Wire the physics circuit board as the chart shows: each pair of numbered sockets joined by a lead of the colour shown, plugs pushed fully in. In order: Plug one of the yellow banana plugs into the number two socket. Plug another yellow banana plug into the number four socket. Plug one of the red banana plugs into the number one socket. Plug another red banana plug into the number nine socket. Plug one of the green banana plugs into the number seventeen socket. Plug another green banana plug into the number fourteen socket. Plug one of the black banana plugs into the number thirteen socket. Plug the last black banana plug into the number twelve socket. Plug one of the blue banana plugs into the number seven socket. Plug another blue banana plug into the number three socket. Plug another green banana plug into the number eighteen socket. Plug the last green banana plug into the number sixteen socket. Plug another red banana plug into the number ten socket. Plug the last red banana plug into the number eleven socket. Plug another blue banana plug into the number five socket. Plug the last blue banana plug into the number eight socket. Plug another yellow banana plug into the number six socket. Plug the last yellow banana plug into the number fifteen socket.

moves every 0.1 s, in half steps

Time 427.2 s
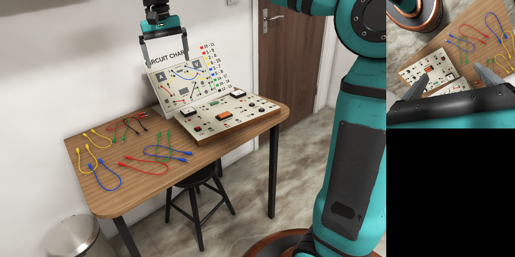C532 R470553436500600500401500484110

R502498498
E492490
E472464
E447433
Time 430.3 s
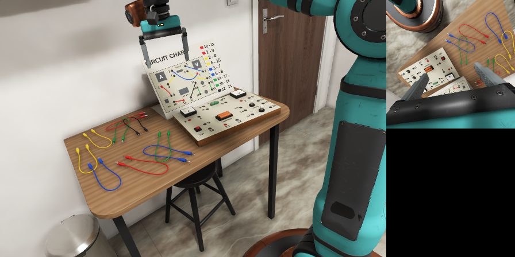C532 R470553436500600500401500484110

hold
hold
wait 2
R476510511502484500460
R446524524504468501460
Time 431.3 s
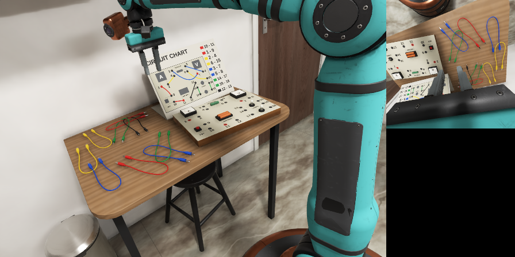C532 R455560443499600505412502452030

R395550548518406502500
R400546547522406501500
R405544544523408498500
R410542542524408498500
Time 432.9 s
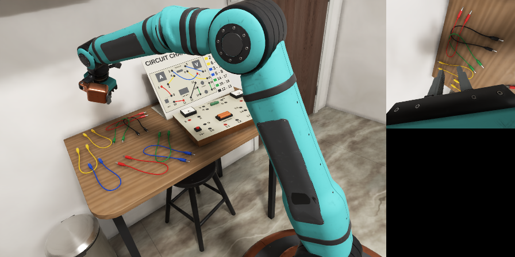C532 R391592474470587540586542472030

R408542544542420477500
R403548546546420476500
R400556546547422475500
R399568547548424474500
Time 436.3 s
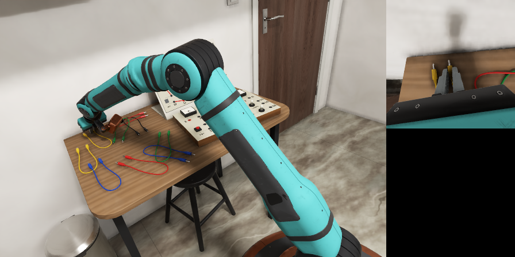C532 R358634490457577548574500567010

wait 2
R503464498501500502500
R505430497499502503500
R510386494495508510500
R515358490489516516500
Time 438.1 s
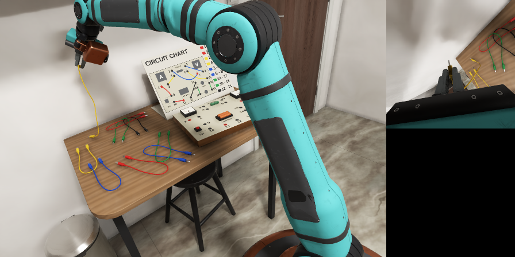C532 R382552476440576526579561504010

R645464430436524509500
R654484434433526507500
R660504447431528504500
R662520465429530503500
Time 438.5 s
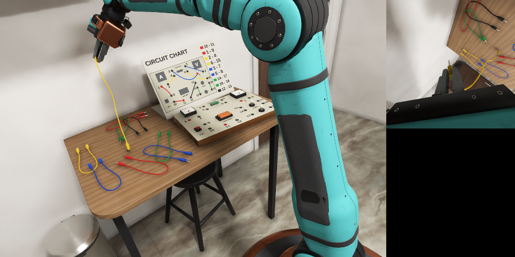C532 R407548466438578505574560469010

R661536485430532502500
R657550501432532500500
R653562515434532499500
R646572523434532498500
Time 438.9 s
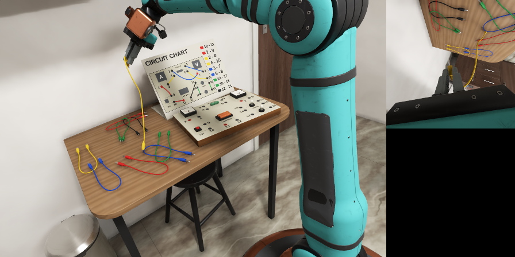C532 R433555465436576486564542435010

R641580527436532498500
R636588530440532499500
R632596529444530500500
R627602528450526499500
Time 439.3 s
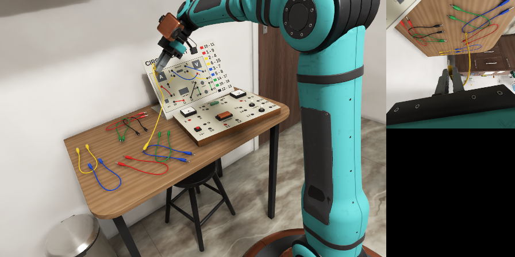C532 R455569470432568472549514414010

R621612528464518498500
R615620528
R607630524
R597634523
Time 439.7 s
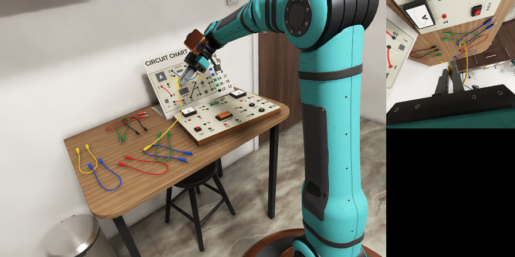C532 R475589474429563467542500409010

R578636517
R557632512
R534612505
R516584501
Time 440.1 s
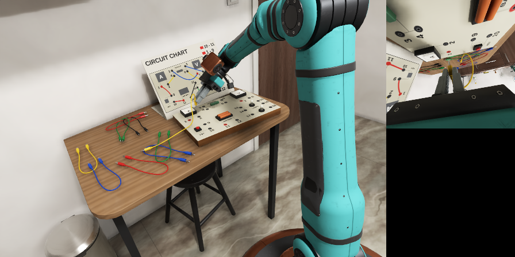C532 R485611477429563467542500409010

R506548499
R502522498
hold
hold
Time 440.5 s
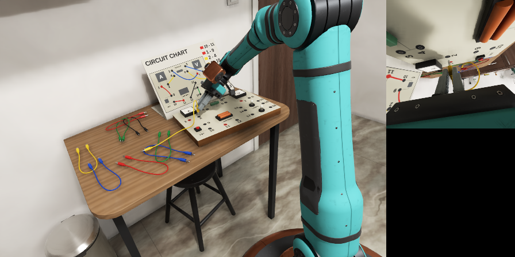C532 R486617477430563467542500409010

hold
hold
hold
hold
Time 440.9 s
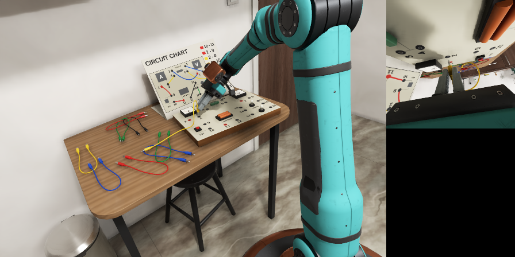C532 R486617477430563467542500409010

R498502500
R498506500
R498508500
R500508498
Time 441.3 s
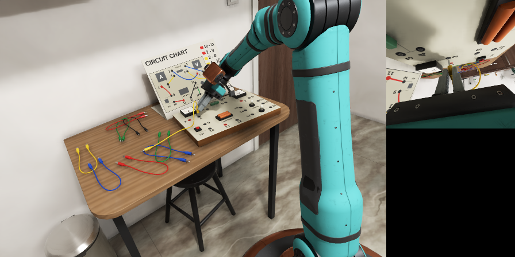C532 R486618477430563467542500409010

R500510498
R500512498
R500518498502500498500
R500522498503500497500
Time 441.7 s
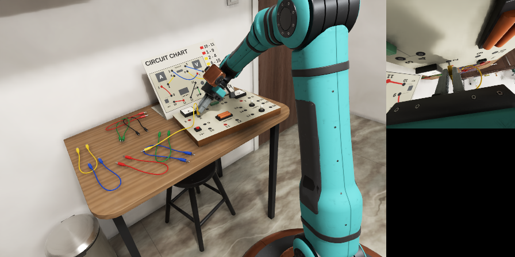C532 R486620477430564467542500409010

R498524498503500495500
R498524498
R498518498500500500500
R500516498497500503500
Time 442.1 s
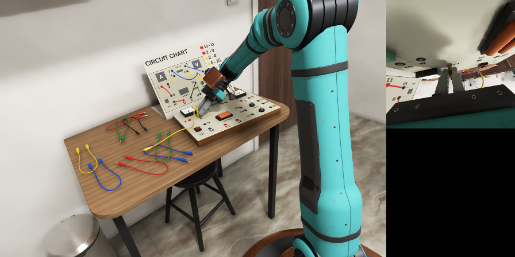C532 R486623477431565468542501409010

R500506498
R500496498
hold
hold
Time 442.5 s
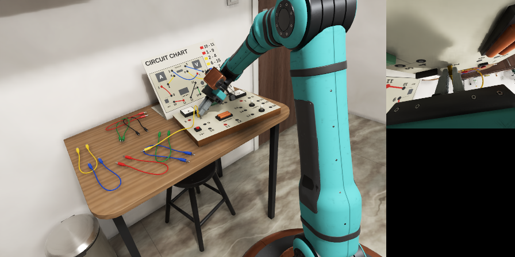C532 R486623477430563467542500409010

hold
R498496498500500500510
hold
hold
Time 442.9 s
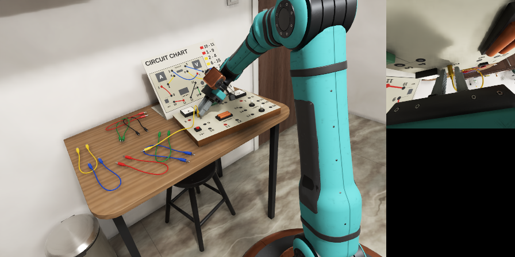C532 R486623477430564467542500409020

hold
R506492501
R521476507
R538454514
R553430522
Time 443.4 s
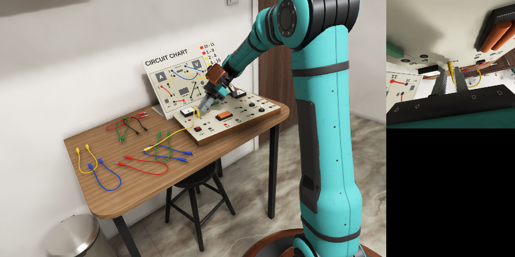C532 R490619479430563467542500409020

R558416525502496498500
R549422521513482488500
R536436514525466479500
R521450507536452469500
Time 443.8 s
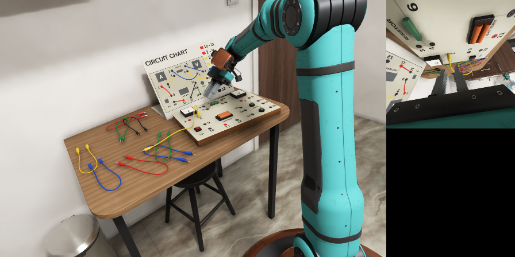C532 R497607483439571465553504415020

R515456504541444463500
R513458504544440459500
R513458505544440458500
R513456505543440461500
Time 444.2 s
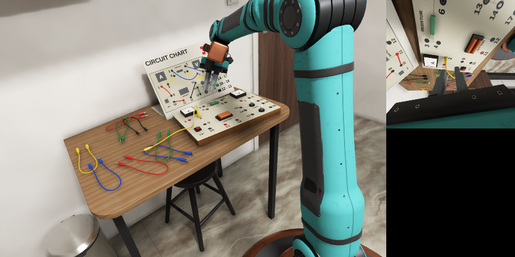C532 R500600483469590470580507440020

R513456505540444463500
R512458503534454469500
R510464502525466474500
R508476502516480485500
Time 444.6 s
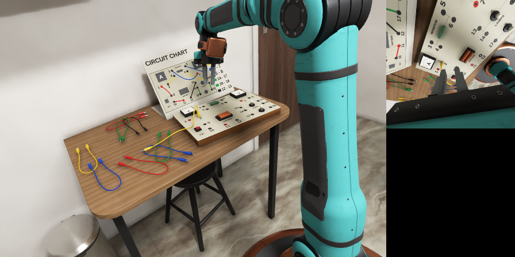C532 R501594484492598482593501463020

R504488502
hold
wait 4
R502498496
R500500496
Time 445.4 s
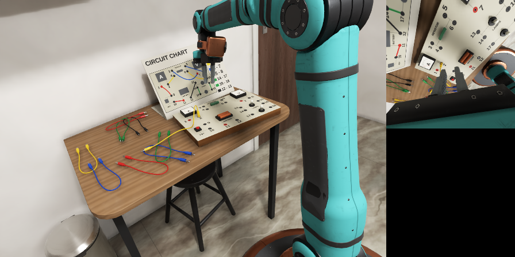C532 R502593484494599484594500466020

hold
R501498498
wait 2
R501498498
R496498494500502500510
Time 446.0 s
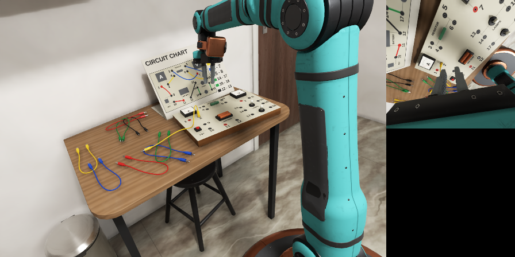C532 R502593484494599484594500466020

R476502481500518500500
R452506466499536502500
R431510452497558503500
R422512445496574505500
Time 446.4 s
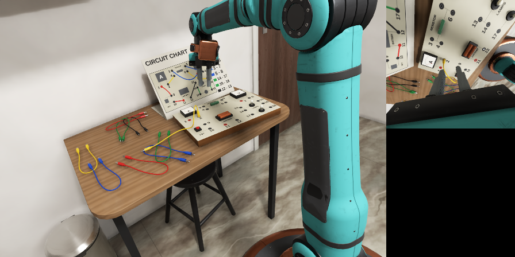C532 R497594481492598485589500454026

R421512446495586505500
R426510449493590507500
R431508452490592507500
R436508454486592509500
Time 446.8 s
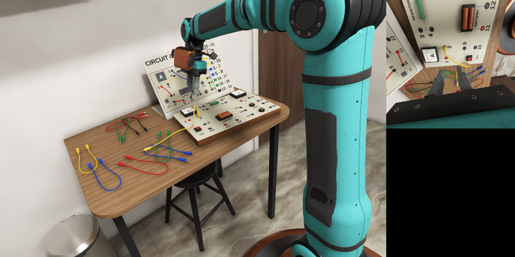C532 R482597471482598488551499414030

R440508457483590510500
R442506460482590511500
R444508461480590511500
R445508463478590510500
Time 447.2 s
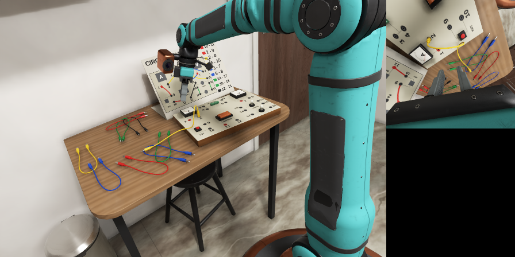C532 R472599465471595491501491400030

R447508461474588512500
R448506462473588513500
R448506462470586511500
R447506464468586512500
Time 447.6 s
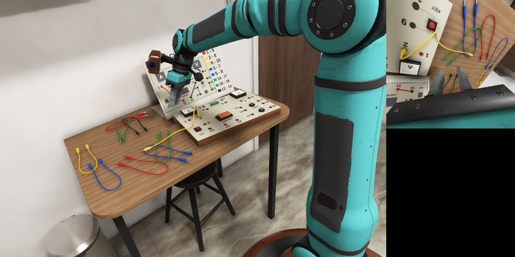C532 R463600458462592494453475415030

R448506462466584512500
R448506463466584512500
R447504462464582511500
R447506462459582513500
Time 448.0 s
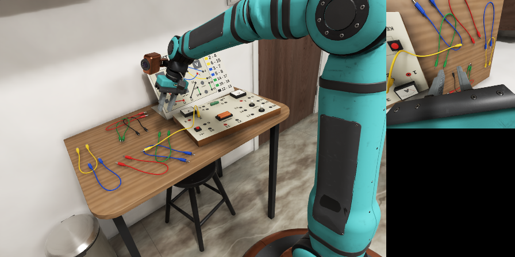C532 R453602452454588496422457454030

R445508462457580511500
R445512459455580511500
R444516460454578510500
R444522459453576509500
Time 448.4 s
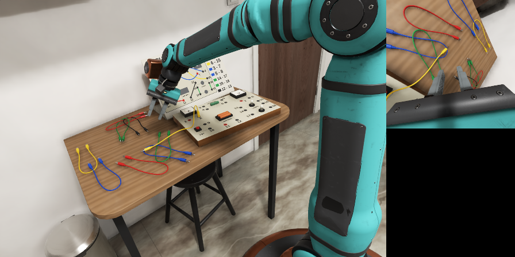C532 R444604446447584497416447507030

R446534460451576509500
R447546462446574506500
R456562467447572502500
R463572473449564500500
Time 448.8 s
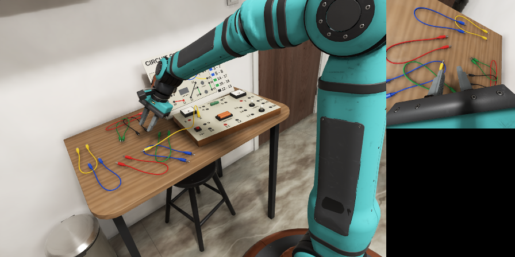C532 R435612440442582496431454556030

R476572481463548499500
R487564487477530499500
R496540494
R501518498496504499500
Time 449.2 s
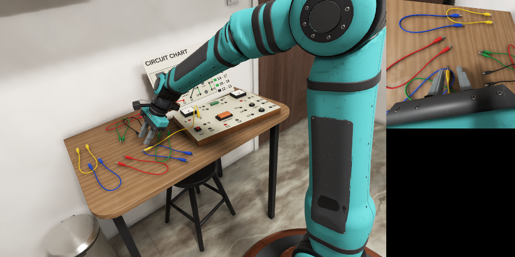C532 R431623438442581495446466577030

hold
hold
hold
hold
R504490500486506497500
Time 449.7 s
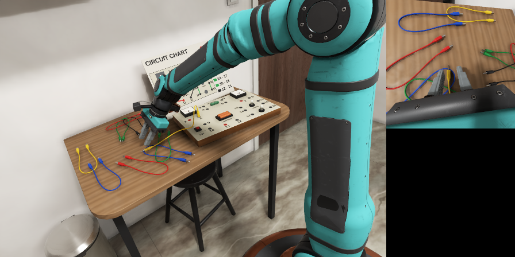C532 R431624437442581495446467578030

R506484502473514492500
R508480506458522487500
R508484506450526485500
R508504502457520487500
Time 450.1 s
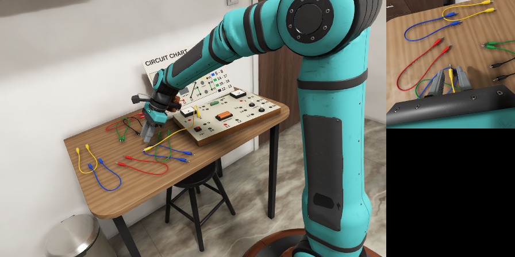C532 R432621438446582482455490589030

R506522502472512491500
R504524498486506495500
hold
R503502497
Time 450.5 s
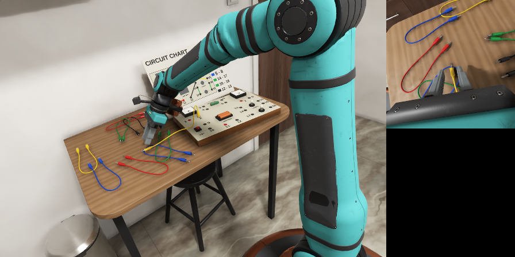C532 R433625438448582477459500591030

hold
hold
hold
R502518501500500500493
R502536501
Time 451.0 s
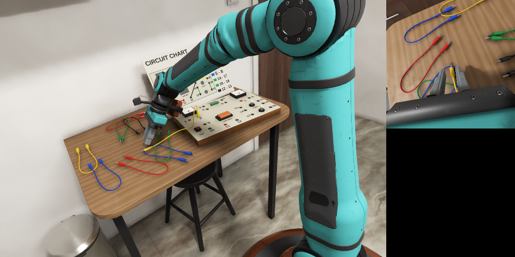C532 R433627439448582477459500591023

R502548501500502500500
R501542499
R501526498
hold
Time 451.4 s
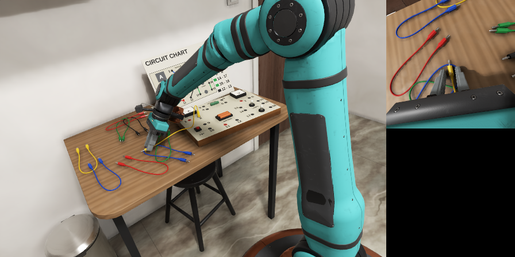C532 R433633439448582477460500591023

R503502500501500498500
R501500498501500498477
hold
hold
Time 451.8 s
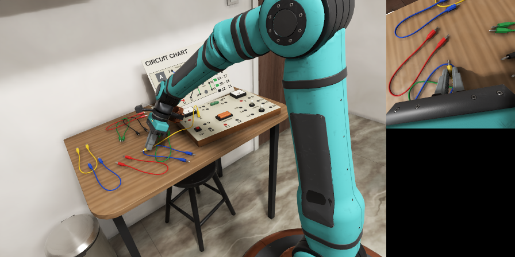C532 R433633439448583478460499592010

hold
hold
hold
R504470498502496501500
R507438501506488505500
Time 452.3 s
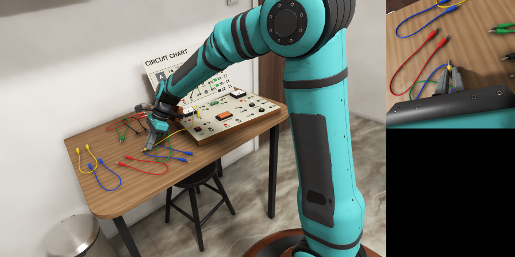C532 R433632439448583478459499591010

R516410509519470511500
R524398518534450519500
R533404526544434522500
R538412530549428526500
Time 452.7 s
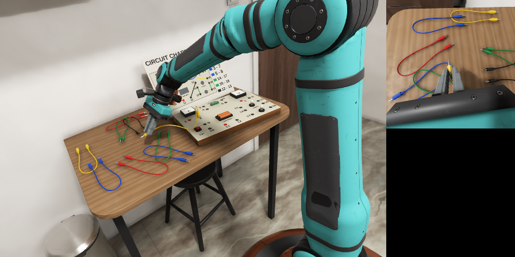C532 R437616442447582478435477573010

R544428534549424525500
R548440539548424523500
R555454543548422522500
R558466546547422520500
